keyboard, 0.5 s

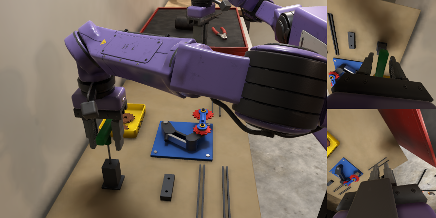R 111 321 947, 0 100 0, 58 0 81, 17. L -134 384 512, 0 100 0, -99 0 15, 45. Base. Camera 506, -2 51 86, 100 3 0

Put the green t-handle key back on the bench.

R> z76 L> d1 r45
